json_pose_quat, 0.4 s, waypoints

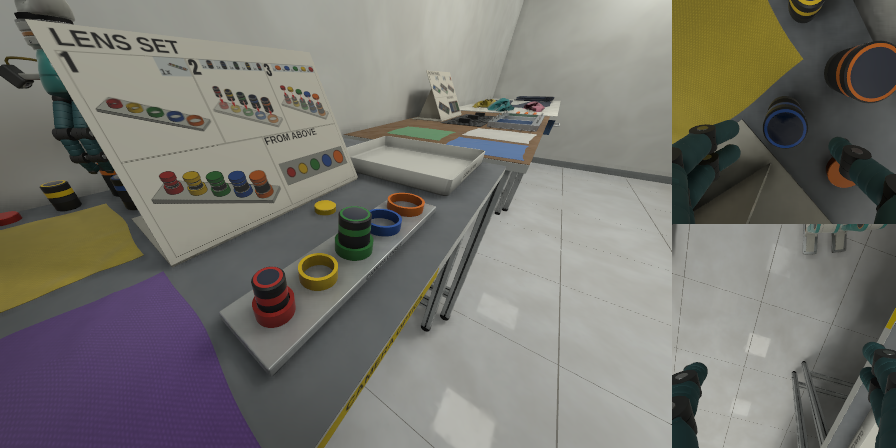R 412 -295 255, 1 0 -100, 0 100 0, 126, tips 0 -75 146, 12 74 147, -12 74 147. L 437 532 99, 1 0 -100, 86 51 1, 75, tips 0 47 146, 12 -45 147, -12 -45 147. Base. Head 20 32. Camera 189 31 209, 80 29 -53, 34 -94 0
{"right": {"position": [0.412, -0.295, 0.255], "rotation": [0.003, -0.001, 1.000, 0.000], "gripper": 0.126, "thumb": [0.000, -0.075, 0.146], "index": [0.012, 0.074, 0.147], "middle": [-0.012, 0.074, 0.147]}, "left": {"position": [0.437, 0.532, 0.099], "rotation": [0.003, 0.492, 0.870, 0.001], "gripper": 0.075, "thumb": [0.000, 0.047, 0.146], "index": [0.012, -0.045, 0.147], "middle": [-0.012, -0.045, 0.147]}, "base": [0.000, 0.000, 0.000], "head": [0.348, 0.559]}

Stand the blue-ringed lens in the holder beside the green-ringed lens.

{"left": {"position": [0.439, 0.532, 0.055], "rotation": [0.005, 0.492, 0.870, 0.002], "gripper": 0.076}, "head": [0.346, 0.558]}
